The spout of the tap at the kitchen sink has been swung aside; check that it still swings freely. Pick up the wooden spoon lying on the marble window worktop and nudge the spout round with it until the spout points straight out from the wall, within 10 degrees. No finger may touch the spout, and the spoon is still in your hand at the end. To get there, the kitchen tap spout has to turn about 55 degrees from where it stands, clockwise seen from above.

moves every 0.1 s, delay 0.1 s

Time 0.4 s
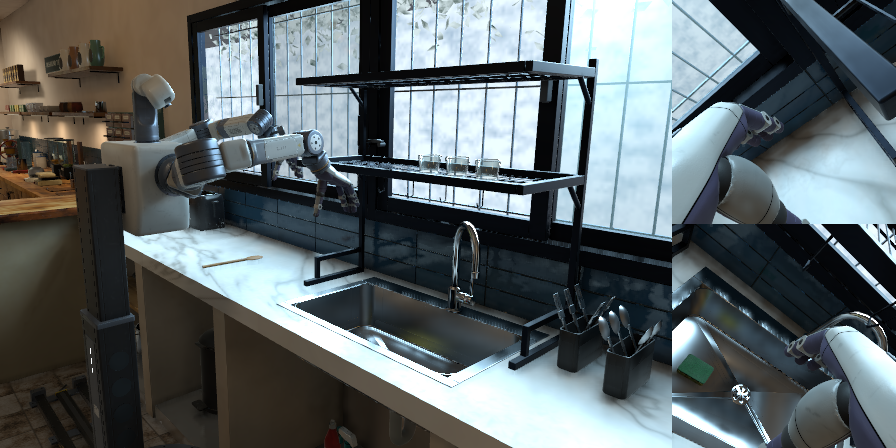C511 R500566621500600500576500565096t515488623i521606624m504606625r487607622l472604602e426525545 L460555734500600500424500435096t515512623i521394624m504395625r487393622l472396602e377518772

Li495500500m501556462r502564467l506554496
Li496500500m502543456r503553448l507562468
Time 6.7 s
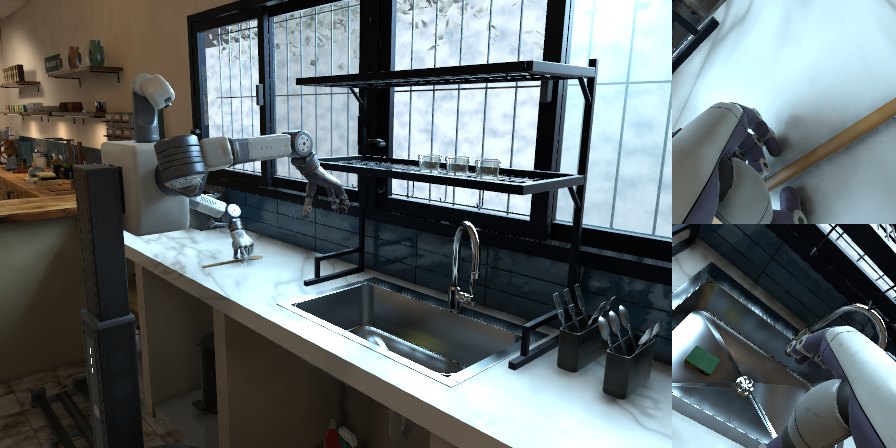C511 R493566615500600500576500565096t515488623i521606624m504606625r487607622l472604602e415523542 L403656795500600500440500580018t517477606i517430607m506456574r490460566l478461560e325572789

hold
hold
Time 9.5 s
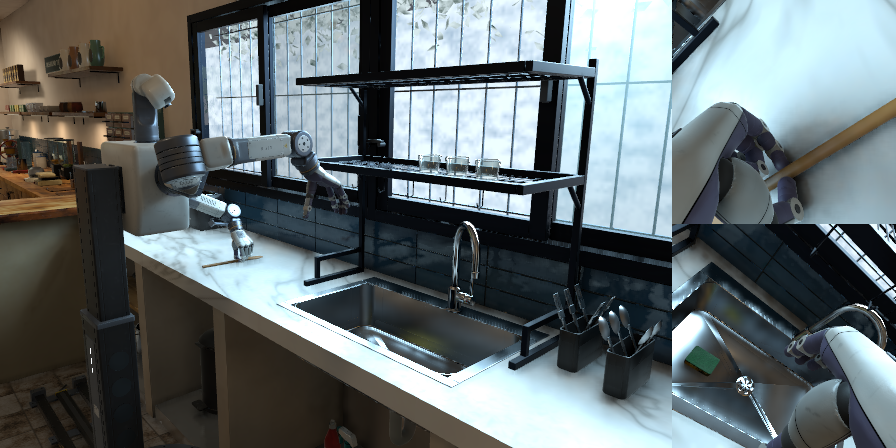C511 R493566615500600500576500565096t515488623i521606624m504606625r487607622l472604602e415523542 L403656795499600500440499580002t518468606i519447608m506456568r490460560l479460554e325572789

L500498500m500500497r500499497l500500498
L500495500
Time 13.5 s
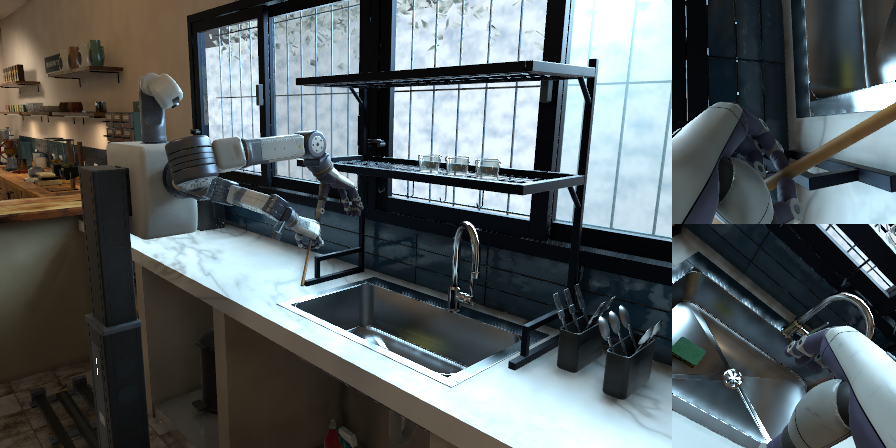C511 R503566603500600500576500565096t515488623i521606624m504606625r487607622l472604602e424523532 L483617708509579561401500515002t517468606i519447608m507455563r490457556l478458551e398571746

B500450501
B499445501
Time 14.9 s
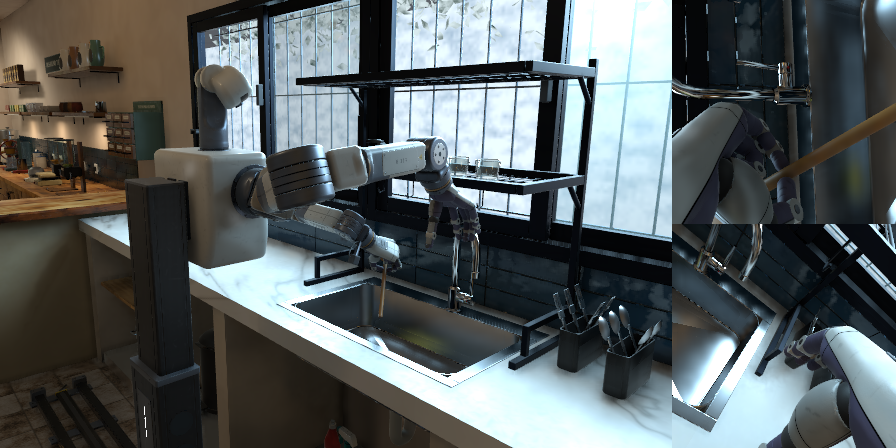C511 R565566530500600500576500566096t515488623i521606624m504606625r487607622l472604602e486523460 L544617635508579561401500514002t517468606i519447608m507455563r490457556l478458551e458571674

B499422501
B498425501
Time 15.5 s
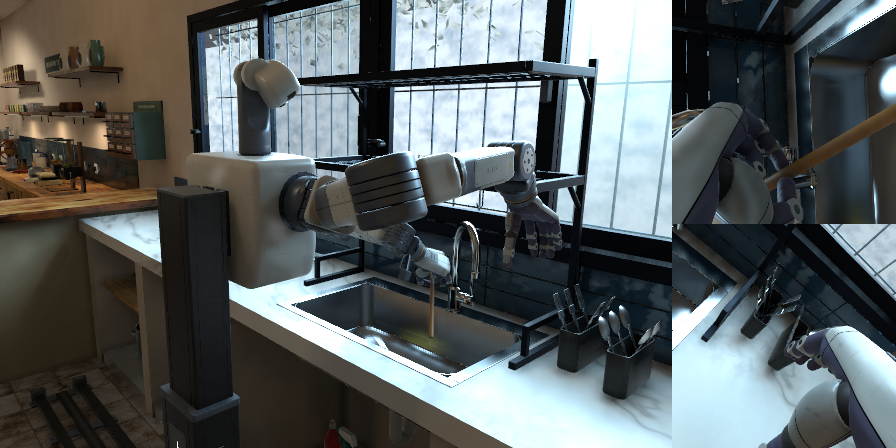C511 R595566495500600500575500566096t515488623i521606624m504606625r487607622l472604602e516523425 L574617600508579561401500513002t517468606i519447608m507455563r490457556l478458551e487571638

B499438501
B498442501
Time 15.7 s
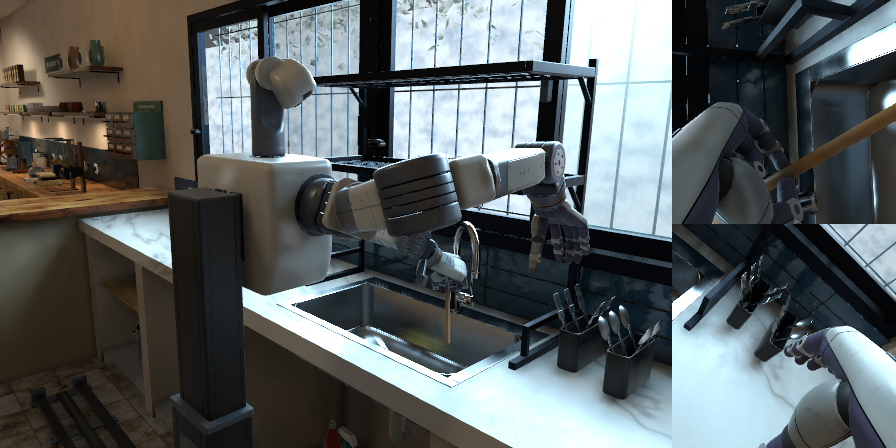C511 R604566485500600500575500566096t515488623i521606624m504606625r487607622l472604602e526523414 L582617590508579561401500513002t517468606i519447608m507455563r490457556l478458551e496571627

B498446501
B499450501
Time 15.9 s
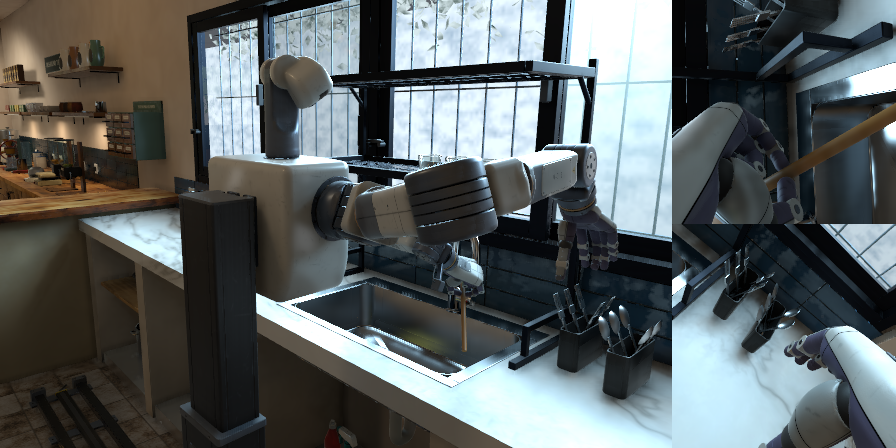C511 R612567476500600500575500566096t515488623i521606624m504606625r487607622l472604602e533523405 L590617581507579561401499513002t517468606i519447608m507455563r490457556l478458551e503571618

B499455501
B499460501
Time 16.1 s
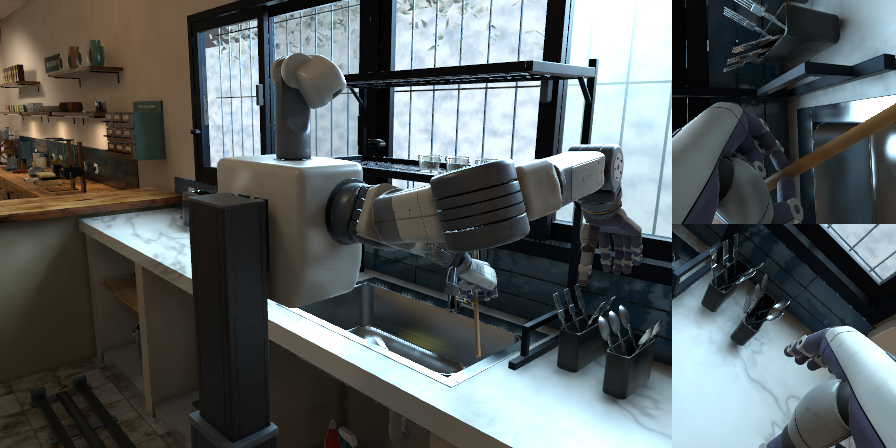C511 R618566469500600500575500566096t515488623i521606624m504606625r487607622l472604602e540523397 L596617574507579561401500513002t517468606i519447608m507455563r490457556l478458551e510571610

B499465501
L499500501 B499471500
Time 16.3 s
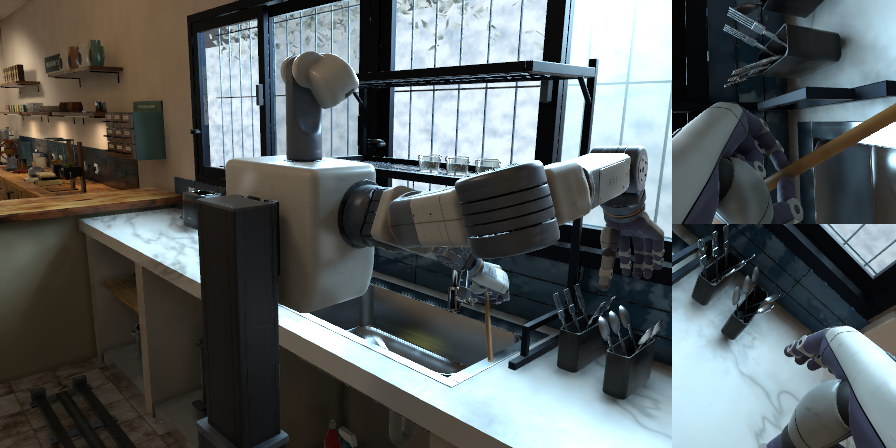C511 R624566463500600500575500566096t515488623i521606624m504606625r487607622l472604602e546523390 L601617568507579561401500512002t517468606i519447608m507455563r490457556l478458551e515571604

B499476500
B499482500
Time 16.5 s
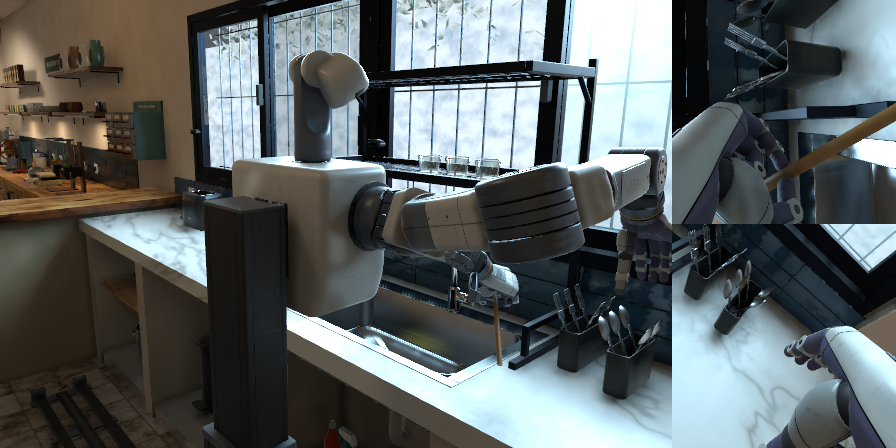C511 R627566458500600500575500566096t515488623i521606624m504606625r487607622l472604602e550523386 L605617563507579561401500512002t517468606i519447608m507455563r490457556l478458551e519571599

B499488500
B500494500
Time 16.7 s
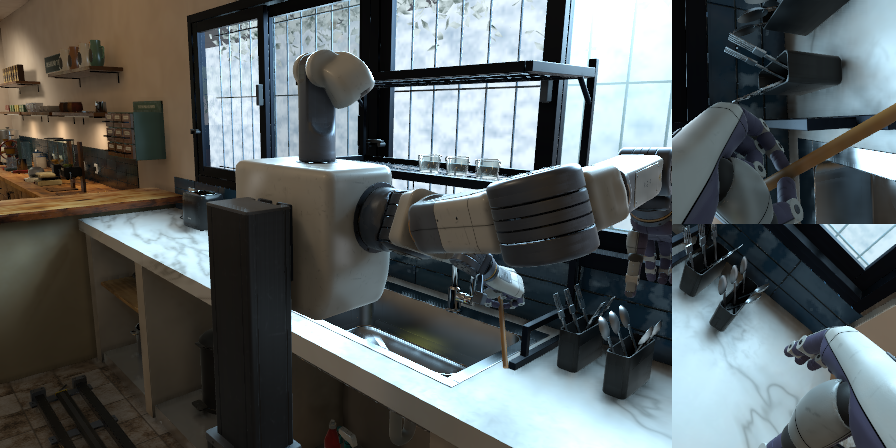C511 R629566456500600500575500566096t515488623i521606624m504606625r487607622l472604602e553523382 L607617561507579561401500512002t517468606i519447608m507455563r490457556l478458551e522571596

Lt500498499i502508494
hold
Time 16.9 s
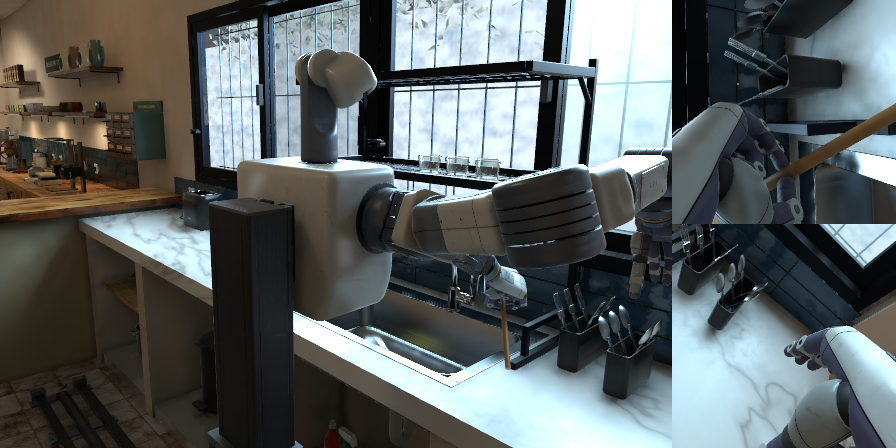C511 R630566455500600500575500566096t515488623i521606624m504606625r487607622l472604602e554523381 L608617560507579561401500512002t517468606i519447608m507455563r490457556l478458551e523571594

hold
hold
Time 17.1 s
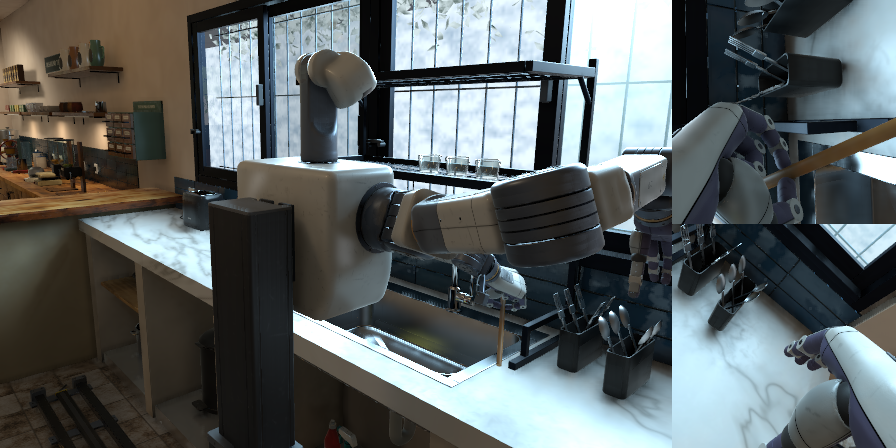C511 R630566456500600500575500566096t515488623i521606624m504606625r487607622l472604602e554523381 L607617561507579561401500512002t517468607i522447607m507455563r490457556l478458551e523571594

hold
hold
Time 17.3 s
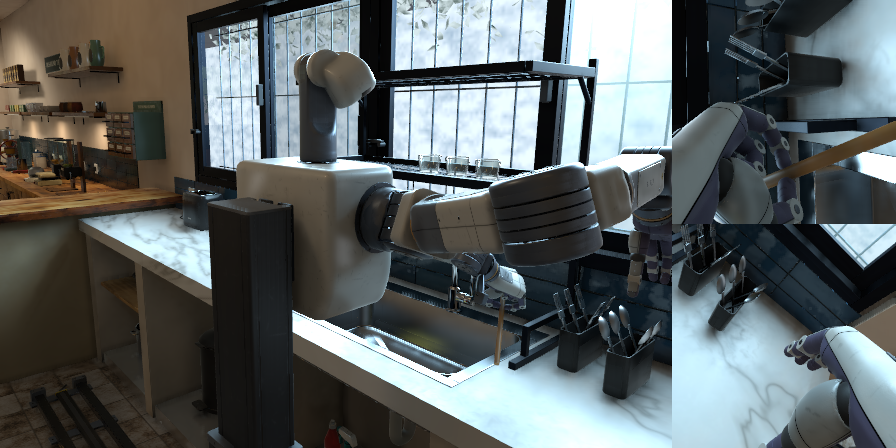C511 R629566456500600500575500566096t515488623i521606624m504606625r487607622l472604602e554523381 L607617560507579561401500512002t517468607i522447607m507455563r490457556l478458551e523571595

hold
hold
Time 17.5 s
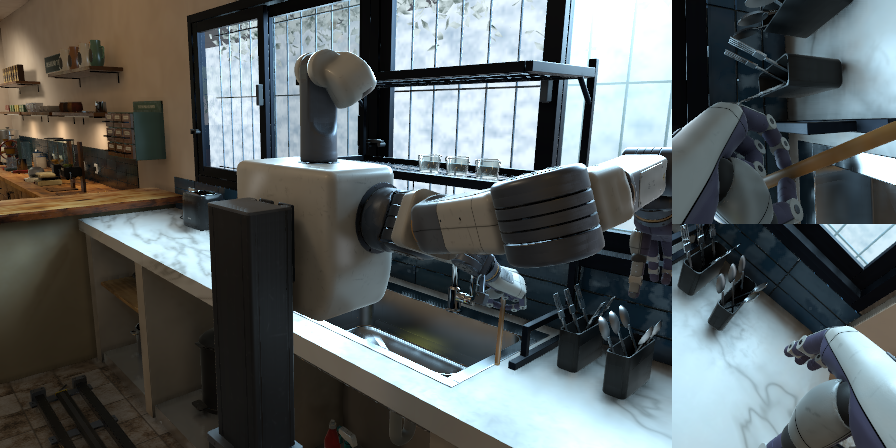C511 R630566455500600500575500566096t515488623i521606624m504606625r487607622l472604602e554523381 L607617560507579561401500512002t517468607i522447607m507455563r490457556l478458551e523571594

hold
hold
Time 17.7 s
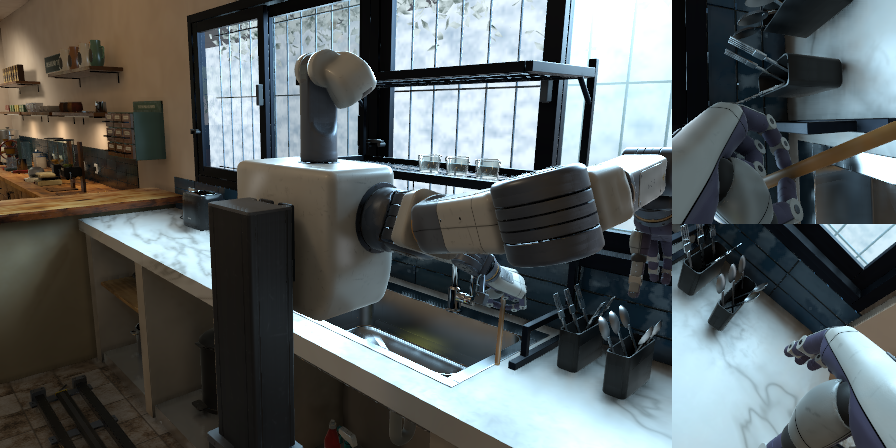C511 R630566456500600500575500566096t515488623i521606624m504606625r487607622l472604602e554523381 L607617560507579561401500512002t517468607i522447607m507455563r490457556l478458551e523571594

L501500504
L503500510
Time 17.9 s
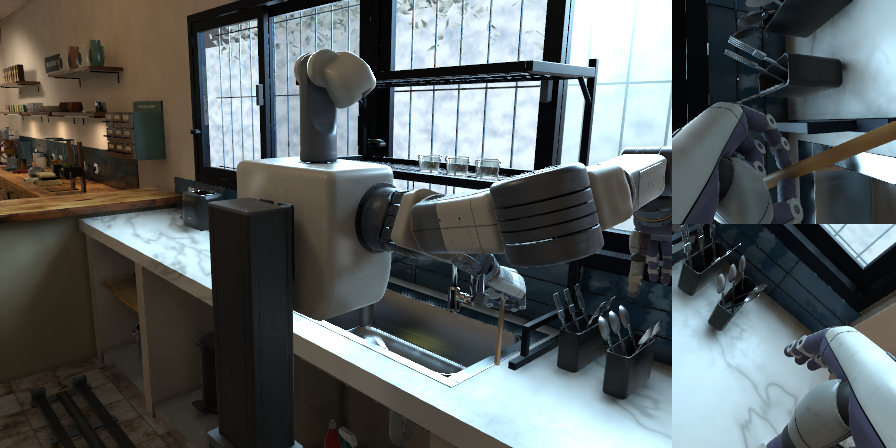C511 R630566456500600500575500566096t515488623i521606624m504606625r487607622l472604602e554523381 L607617560507579561401500512002t517468607i522447607m507455563r490457556l478458551e523571594

L507500521
L510499529
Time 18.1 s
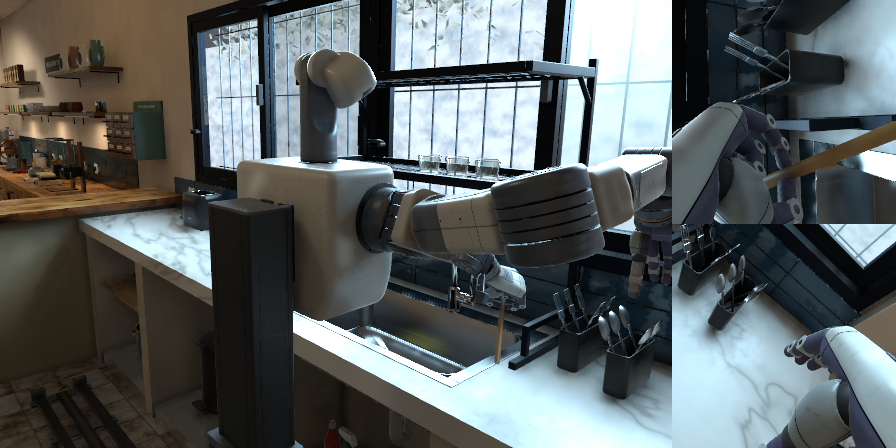C511 R630566455500600500575500566096t515488623i521606624m504606625r487607622l472604602e554523381 L608617563507579561401500512002t517468607i522447607m507455563r490457556l478458551e522571595

L511499536500501500500
L512499539
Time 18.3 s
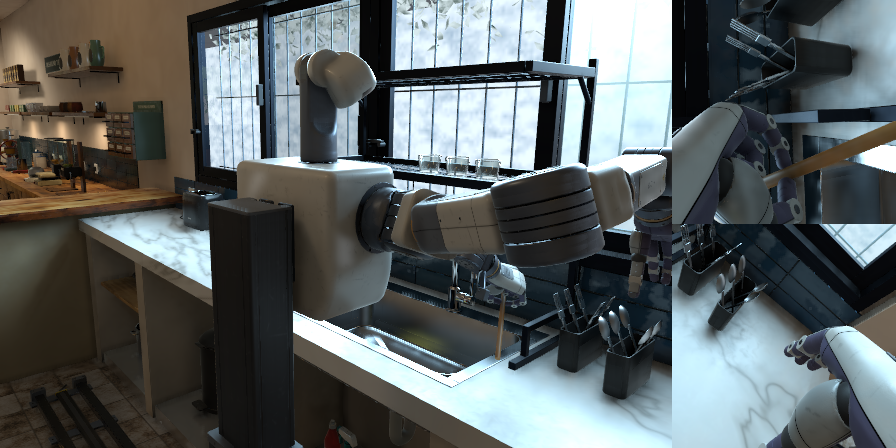C511 R630566455500600500575500566096t515488623i521606624m504606625r487607622l472604602e554523381 L610617569507579561401499512002t517468607i522447607m507455563r490457556l478458551e521571597

L512499539t502498498i499508495e492493512
L512499540e493492511
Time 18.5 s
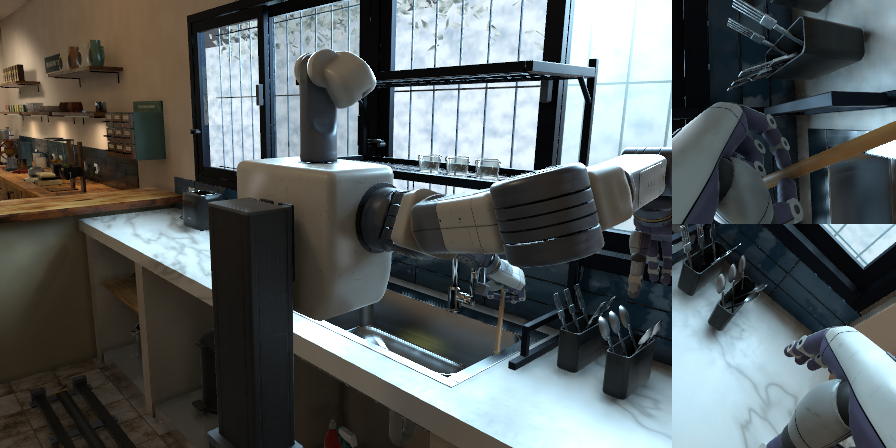C511 R630566456500600500575500566096t515488623i521606624m504606625r487607622l472604602e554523381 L613617577508579561401499513002t517468607i522447607m507455563r490457556l478458551e519570600

L512499539500501499500e493493510
L511499538
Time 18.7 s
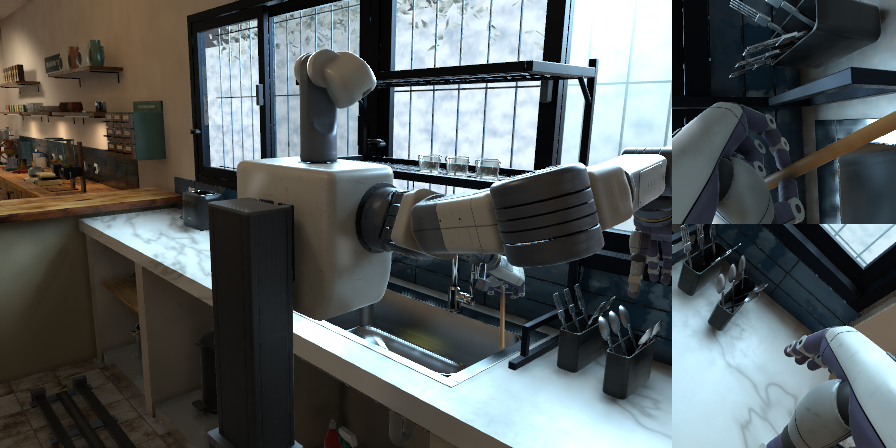C511 R630566455500600500575500566096t515488623i521606624m504606625r487607622l472604602e554523381 L616617586508579561401500513002t519469607i522447607m507455563r490457556l478458551e517568603

L504499534
L495500529
